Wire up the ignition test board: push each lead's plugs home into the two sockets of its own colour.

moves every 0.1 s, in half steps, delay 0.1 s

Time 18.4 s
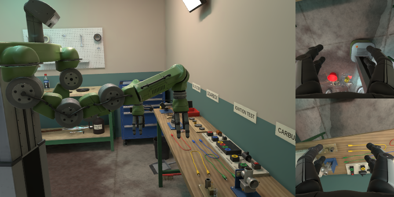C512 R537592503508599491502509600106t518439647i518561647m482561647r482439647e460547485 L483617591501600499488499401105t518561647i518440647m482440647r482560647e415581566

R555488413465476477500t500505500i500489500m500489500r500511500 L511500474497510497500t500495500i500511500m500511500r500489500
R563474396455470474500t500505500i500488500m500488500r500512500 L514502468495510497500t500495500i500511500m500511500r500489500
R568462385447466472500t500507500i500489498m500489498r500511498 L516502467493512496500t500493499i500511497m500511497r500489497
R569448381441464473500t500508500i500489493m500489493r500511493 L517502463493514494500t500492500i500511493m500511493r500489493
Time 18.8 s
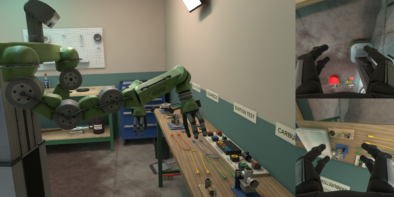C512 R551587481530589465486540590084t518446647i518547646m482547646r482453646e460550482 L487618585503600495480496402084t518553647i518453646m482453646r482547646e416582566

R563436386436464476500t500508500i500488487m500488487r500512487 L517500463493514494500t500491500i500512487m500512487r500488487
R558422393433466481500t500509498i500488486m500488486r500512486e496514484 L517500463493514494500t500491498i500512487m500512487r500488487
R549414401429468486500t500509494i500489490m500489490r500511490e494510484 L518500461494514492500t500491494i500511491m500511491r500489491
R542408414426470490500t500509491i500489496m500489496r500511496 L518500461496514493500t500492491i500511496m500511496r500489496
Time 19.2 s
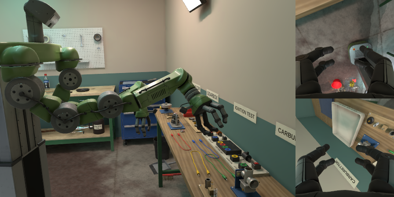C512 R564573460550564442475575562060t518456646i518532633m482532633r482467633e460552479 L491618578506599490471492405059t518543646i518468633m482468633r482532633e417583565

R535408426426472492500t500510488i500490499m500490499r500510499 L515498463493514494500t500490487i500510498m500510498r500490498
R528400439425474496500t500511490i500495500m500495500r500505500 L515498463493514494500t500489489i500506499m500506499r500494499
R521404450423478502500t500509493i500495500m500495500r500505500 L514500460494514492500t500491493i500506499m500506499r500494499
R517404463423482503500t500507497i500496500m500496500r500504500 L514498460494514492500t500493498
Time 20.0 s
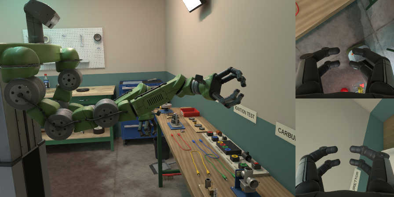C512 R576530440573488433466578448025t518478631i518519631m482519631r482481631e456560471 L499618560512597479450488415025t518523631i518481630m482481630r482519630e420586563

R503432513422492514500t500503498i500493497m500493497r500507497 L508496459493514494500t500498500i500500501m500500501r500500501
R501442519424494514500t500502500i500501500m500501500r500500499 L508496459493514494500t500497499i500504498m500504498r500496498
R500452525424496516500i500501500m500501500r500499500 L506498458493514494500t500500502i500496502m500496502r500504502
R499462529423498518500 L507496456493514494500
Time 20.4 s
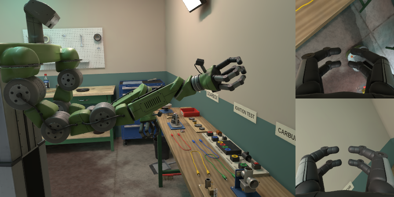C512 R577517445579464451462534414021t518481630i518518630m482518630r482483629e454563468 L501618551513595473441486421018t518519630i518484629m482484629r482516629e421587562

R498472533423500518500 L505496456493514494500t500500501
R499482537423502518500 L505496456493514494500
R501492537426502517500 L502496457491514494500
R501502537425502518500 L502494457491514494500
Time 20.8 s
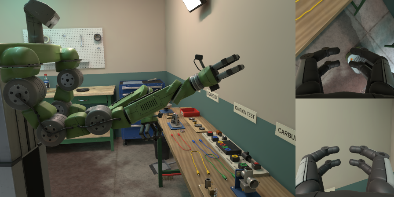C512 R578513453584453473460477411022t518481631i518518630m482518630r482482630e451564465 L502617541514593467432485428022t518519631i518481631m482481631r482519631e422587560

R499510537425502518500 L502494457493514494500
R500522535427502519500 L500494457493514494500
R499530531427504519500 L499494456493514496500
R497536530425504518500 L499494456493514496500
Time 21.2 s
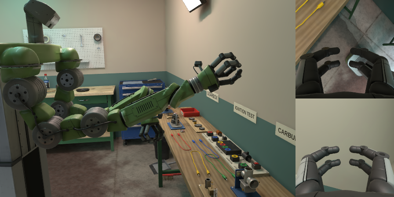C512 R579518461591458496465429439022t518481631i518518630m482518630r482482630e447565462 L503616532513591461424484437022t518519631i518481631m482481631r482519631e423588559

R495542528425502518500 L499494456491514494500
R492544523426502517500 L497492456491514494500
R487546517425502512500 L497492456493514496500
R484548513423500510500 L494492457493514496500
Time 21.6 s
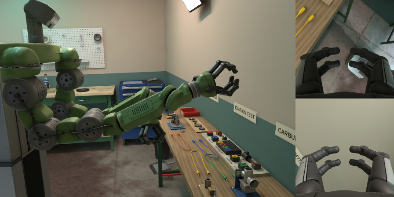C512 R578528467595472514474404489022t518481631i518518630m482518630r482482630e445570460 L503615522512588455417484446022t518519631i518481631m482481631r482519631e424588557

R484550508423500510500 L494494457491514494500
R483554504425500510500 L493492455491512494500
R480564497425500512500 L492490457493512496500
R478570490424498514500e486508488 L490490456493514496500
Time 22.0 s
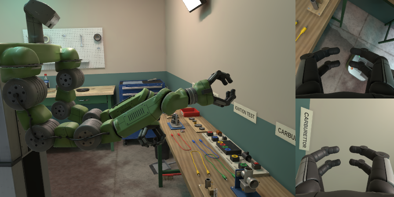C512 R575541468597491524481412543022t518481631i518518630m482518630r482482630e442576458 L502613512510585449412484455022t518519631i518481631m482481631r482519631e424589555

R475576484426496517500 L490492456491514496500
R473576477428496517500 L490492458491514494500
R470580472425494518500 L490490458491514494500
R466576465425492520500 L492488459491512494500
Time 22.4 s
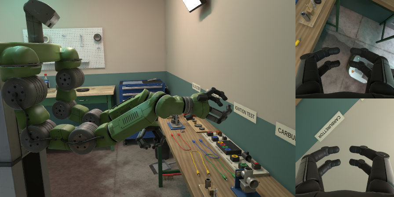C512 R570557464596514525488440579022t518481631i518518630m482518630r482482630e439578456 L500612504508582444408485465022t518519631i518481631m482481631r482519631e425589554

R461572457427492521500 L492488459491512494500
R456572452429490521500 L490488458491512494500
R451572447428486523500 L487490460491514494500
R445568441428484525500 L487488460491514494500
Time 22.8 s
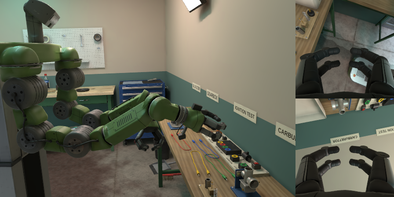C512 R561574454590540517486489598022t518481631i518518630m482518630r482482630e436580454 L499609495506578438404487474022t518519631i518481631m482481631r482519631e425589552

R441566438429484528500 L487488460491512494500
R436562433433484531500 L487488460491512494500
R429556429434482533500 L485488461492512492500
R424552425436480535500 L485486461491512494500
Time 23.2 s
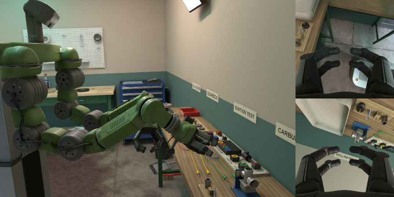C512 R546591437576565499468539586022t518481631i518518630m482518630r482482630e430583453 L496607484503574433401491485022t518519631i518481631m482481631r482519631e426590550

R420546422437480538500 L484486463491512494500
R416538423440478543500 L484486463491512494500
R412530424444478544500 L484486465491512494500
R415524429450480543500 L483488467491512494500
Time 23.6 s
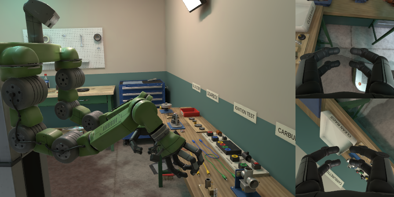C512 R528600420556579477441558556022t518481631i518518630m482518630r482482630e425584452 L493604476500569428400495495022t518519631i518481631m482481631r482519631e426590548

R421516437457482541500 L484488471491510494500
R429510447464486536500 L487490476493508496500
R438504458472488530500 L488490481495506497500
R450500467477490525500 L491492485495504497500
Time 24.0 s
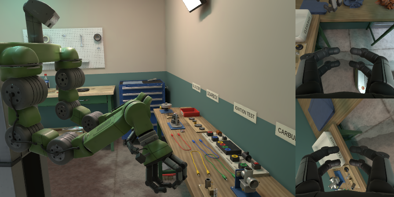C512 R512603407539583460421552532022t518481631i518518630m482518630r482482630e421585452 L490602470498566425400498501022t518519631i518481631m482481631r482519631e426590546

R461500476483494520500 L492494490497504497500
R475500485490496514500 L494496492
R485498492494498507500 L495496497498502500500
R493498496497500503500
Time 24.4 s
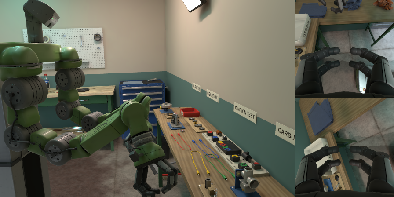C512 R506603403531583454414545524022t518481631i518518630m482518630r482482630e420586452 L489601468497565424400500504022t518519631i518481631m482481631r482519631e426590546

hold
hold
hold
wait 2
R497496503 Le512532495
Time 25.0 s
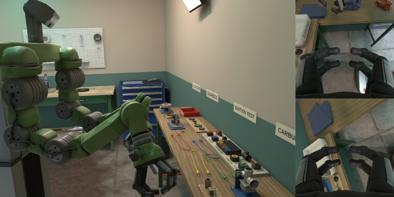C512 R505603403530583454414545524022t518481631i518518630m482518630r482482630e420586451 L489601468497564423400500504022t518519631i518481631m482481631r482519631e426591546

L495498503
Le512520495
hold
hold
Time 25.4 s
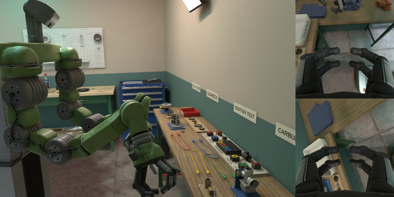C512 R505603403530583454414545524022t518481631i518518630m482518630r482482630e420585452 L489601468497564424400500504022t518519631i518481631m482481631r482519631e427594546

hold
B505503502
B513509505
R501498504 B523517509
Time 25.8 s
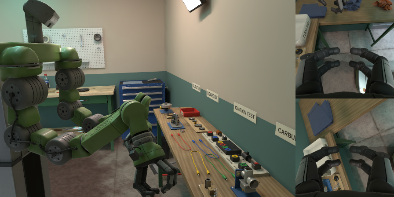C512 R507603404531583455414545524022t518481631i518518630m482518630r482482630e423585453 L490600469498565424400500503022t518519631i518481631m482481631r482519631e430594547

L508502508 B532523512
B539528516
B545532518
B549536519
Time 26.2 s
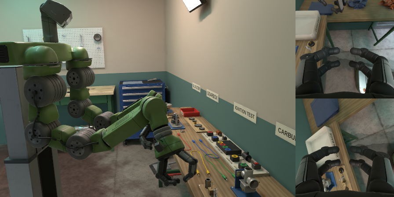C512 R530603422533583456413545520022t518481631i518518630m482518630r482482630e443585466 L510601486501564423400500499022t518519631i518481631m482481631r482519631e445594560

B552538520
B553539521
B553538521
B550537520
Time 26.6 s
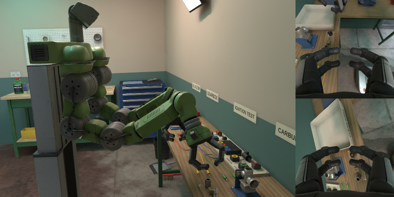C512 R556603443535583458412545515022t518481631i518518630m482518630r482482630e463585480 L533601506505564424400500493022t518519631i518481631m482481631r482519631e461594574

B546533519
B541530517
B533524513
B525518510
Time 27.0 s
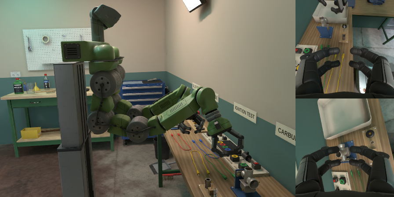C512 R582603468537583459411545510022t518481631i518518630m482518630r482482630e489585501 L555601529509564424401499488022t518519631i518481631m482481631r482519631e481594595

B516511507
B507505503
hold
hold
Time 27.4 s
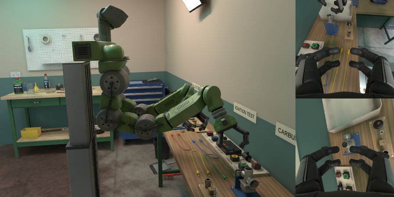C512 R586603472538583460411545509022t518481631i518518630m482518630r482482630e494585505 L559601534510564424401500486022t518519631i518481631m482481631r482519631e484594599

hold
hold
hold
hold
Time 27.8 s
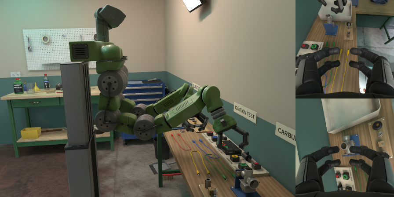C512 R586603472538583460411545509022t518481631i518518630m482518630r482482630e494585505 L559601533510564424401500486022t518519631i518481631m482481631r482519631e485594599

hold
hold
hold
R492500494 L494500489
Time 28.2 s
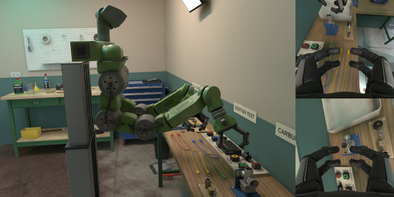C512 R586603472538583460411545509022t518481631i518518630m482518630r482482630e494585505 L558601533510564424401500486022t518519631i518481631m482481631r482519631e485594599

R489504486 L494502475
R482508472 L489506456500502500500
R471510461500504500500 L484516438500506500500
R462514448500510500500 L481538430500510500500
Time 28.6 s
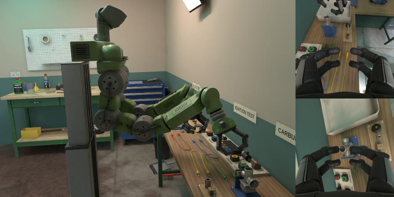C512 R582605466538583460411545510022t518481631i518518630m482518630r482482630e491587504 L557603524508564424401500489022t518519631i518481631m482481631r482519631e485594596

R454516440498516499500 L480560432501514498500
R456518441498518499500 L484578451499516497500
R460516447500518500500 L489586475498516499500
R467512457500514500500 L494578493500512500500
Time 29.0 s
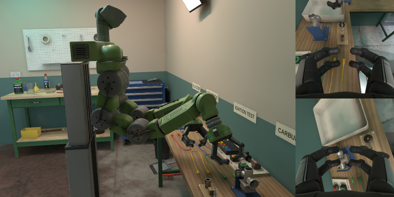C512 R573609453533583456413545521022t518481631i518518630m482518630r482482630e486589501 L553618513500565424400500500022t518519631i518481631m482481631r482519631e485597592

R475508467498508499500 L497560501500508500500
R481504478 L497542503498504499500
R486502487 L497528503
R492500494
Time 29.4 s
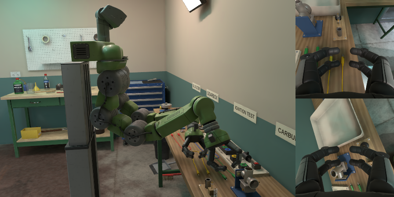C512 R570610448531583454414546524022t518481631i518518630m482518630r482482630e484591501 L553629513497564423400500504022t518519631i518481631m482481631r482519631e485600593

hold
L499498502
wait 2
R497498501
hold
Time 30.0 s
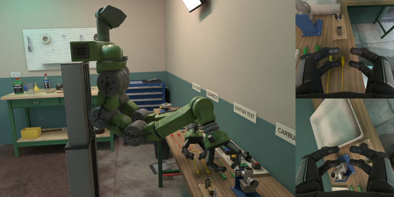C512 R569610447531583454414546524022t518481631i518518630m482518630r482482630e484591500 L553629513497564423400500504022t518519631i518481631m482481631r482519631e485600593

hold
L499504502t500496500i500503500m500503500r500497500
L499510502t500496498i500504498m500504498r500496498
L502516501t500488494i500517491m500517491r500483491
L503524499t500500499i500501500m500501500r500499500
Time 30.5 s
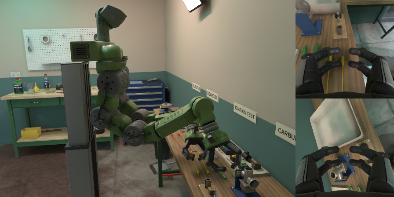C512 R569610447531583454414546524022t518481631i518518630m482518630r482482630e484591500 L554631513497564423400500504010t518513629i518487628m482487628r482513628e485600593

L503530499t500493496i500512494m500512494r500488494
L503534499t500504504i500494505m500494505r500506505
L502534501500500500500
L497534503t500504503
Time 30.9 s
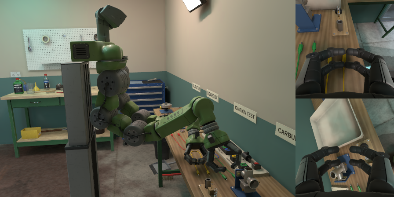C512 R569610447531583454414546524022t518481631i518518630m482518630r482482630e484591500 L555638512497564423400500504004t518511629i518491628m482491628r482509628e486601592

L497528503
L497524503m500499500
L497516501
L497508501
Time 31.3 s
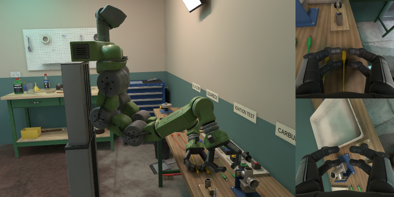C512 R569610447531583454414546524022t518481631i518518630m482518630r482482630e484591500 L554644512497564423400500504012t518514630i518486631m482486631r482514631e486602592

L499502502
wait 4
Lt500495500i500505500m500505500r500495500
hold
Li500505500m500505500r500495500
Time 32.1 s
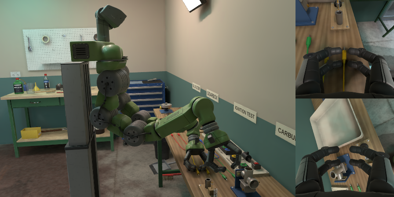C512 R569610447531583454414546524022t518481631i518518630m482518630r482482630e484591500 L554644512497564423400500504008t518512630i518488631m482488631r482513631e486602592

L497500501t500497500i500505500m500505500r500495500
Lt500497500i500505500m500505500r500495500
Lt500497500i500505500m500501500r500499500
Lt500496500i500506499m500500499r500500499
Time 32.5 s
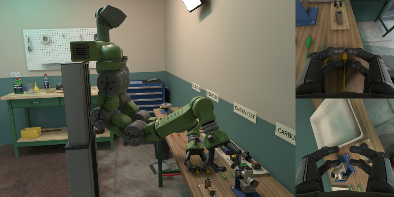C512 R569610447531583454414546523022t518481631i518518630m482518630r482482630e484591500 L554644512497564423400500504000t518508630i518493631m482491631r482509631e486602592

Lt500496500i500506499m500500499r500500499
Lt500495500i500506499
Lt500495499
Lt500494498
Lt500492494i500514491m500510495r500490495
Lt500484486i500527477m500523484r500477484
Lt500476477i500536462m500532470r500468470
Lt500475475i500537458m500535465r500465465
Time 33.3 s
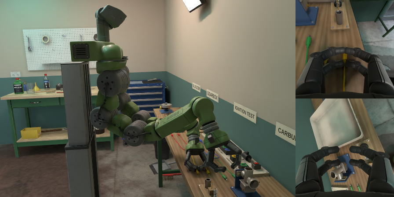C512 R569610447531583454414546524022t518481631i518518630m482518630r482482630e484591500 L554644512497564423400500504000t518504631i518495632m482491630r482509630e486602592

Lt500475475
Li500537460
L497492501
L497476501
R498498510 L498448504501500498500
R495496526 L497422512504502495500
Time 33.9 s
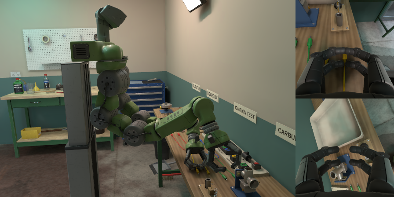C512 R569610448531583454414546524022t518481631i518518630m482518630r482482630e484591501 L554639512497565424400500504000t518504631i518495632m482491631r482509631e485601592

R493492550497498503500 L494414537507504490500
R494490576493494506500 L492418571508506486500
R495488601487488510500 L490440601511506485500
R494488618481482513500 L490466616513506486500e474502534
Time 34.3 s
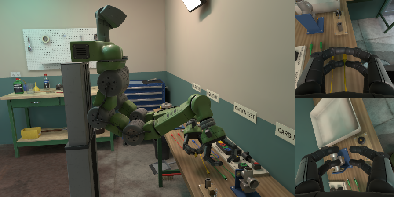C512 R569609463530582451411543517022t518481631i518518630m482518630r482482630e481591506 L553623526501569428401509507000t518504631i518495632m482491631r482509631e482599597

R496486623477478516500 L489488622513506486500e471510535
R496488623478478519500 L489502622513506486500
R496492623478478519500 L489508622513506486500
R496494623477478518500 L489510622513506486500
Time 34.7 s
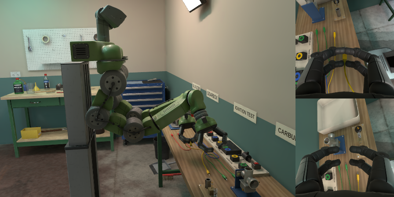C512 R568606489529576442406533496022t518481631i518518630m482518630r482482630e480590513 L551623552507575434403519512000t518504631i518495632m482491631r482509631e475601604

R497510619476478520500 L489510622513506486500
R497536610477478523500 L490510620513506486500
R498568589477478523500 L491510610510506487500
R501592557477478523500 L492508593509504491500
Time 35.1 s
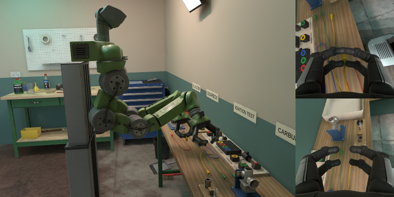C512 R567611510528570434404518478022t518481631i518518630m482518630r482482630e483589519 L550625575512579439405527516000t518504631i518495632m482491631r482509631e470601608

R501600531480480520500 L495506570507502494500
R501590512486484516500 L495504546
R499568502493490510500 L495502526
R498546499
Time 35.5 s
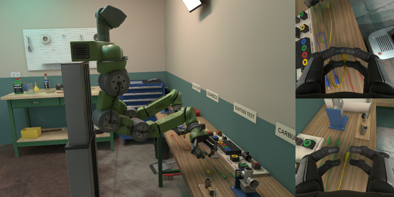C512 R568632516527564428407500464022t518481631i518518630m482518630r482482630e484595522 L549626589514580442406530519000t518504631i518495632m482491631r482509631e468600611

R498526499500498500500
hold
R498500499 L500498500
hold
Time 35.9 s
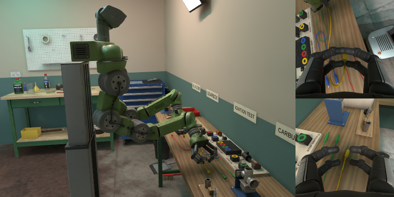C512 R568636516528564429407500463022t518481631i518518630m482518630r482482630e483596522 L549626589514580442406530519000t518504631i518495632m482491631r482509631e468600611

hold
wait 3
R497500497 L497500497
hold
hold
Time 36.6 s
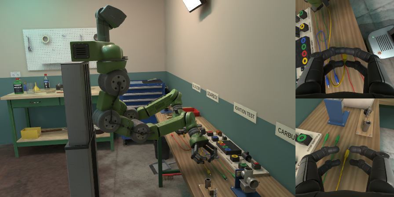C512 R568636515528564429407500463022t518481631i518518630m482518630r482482630e483596522 L549626589514580442406530519000t518504631i518495632m482491631r482509631e468600611

hold
R499502497t500502500i500499500m500499500r500501500
R501504494t500507497i500490496m500490496r500510496
R503510488t500502500i500498500m500498500r500502500
R504516486500502500500t500504498i500493497m500493497r500507497
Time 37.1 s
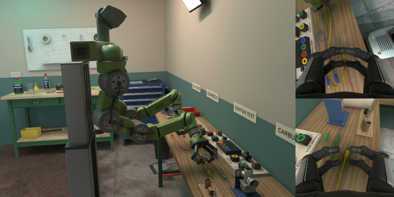C512 R568636515528564429407500463013t518485629i518514629m482514629r482486629e483596522 L549626589514580442406530519000t518504631i518495632m482491631r482509631e468600611

R502524486500504500500t500513493i500482489m500482489r500518489
R500526489500504500500t500500501i500499501m500499501r500501501
R499524493t500497503i500506504m500506504r500494504
R499520497t500494504m500508505r500492505
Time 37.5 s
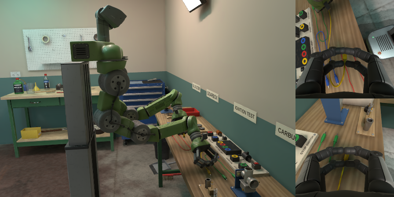C512 R569642512526564428406500466001t518490628i518507626m482508627r482492627e484597521 L549626589514580442406530519000t518504631i518495632m482491631r482509631e468600611

R498514499 L498498499
R498508499i500502501
R498502499
hold
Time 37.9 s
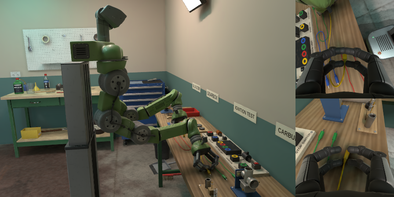C512 R569645512526564428406500466013t518486630i518514630m482514630r482486630e484598521 L549626589514580442406530519000t518504631i518495632m482491631r482509631e468600611

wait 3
R497502501
R498502504
hold
hold
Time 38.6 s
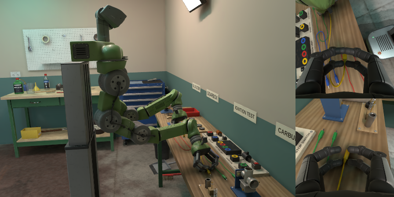C512 R569645512526564428406500466013t518486630i518514630m482514630r482486630e485598522 L549626589514580442406530519000t518504631i518495632m482491631r482509631e469600611

R498502499
hold
Rm500500501r500500501
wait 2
Rt500505500i500496500m500495500r500505500
hold
Ri500495500m500495500r500505500
Rt500504500i500495500m500495500r500505500
